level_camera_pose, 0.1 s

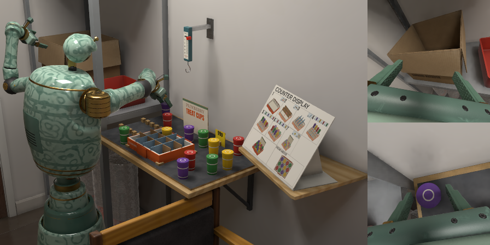R -106 941 2725, 45 82 34, 62 -1 -79, 72. L -805 610 2863, 40 41 82, 63 53 -57, 110. Base. Camera 1033, 0 36 93, 100 1 0
R474735931545582534562499421072 L299653966540541582563553443110 B500500500

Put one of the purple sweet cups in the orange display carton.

R473737931545582535562500421072
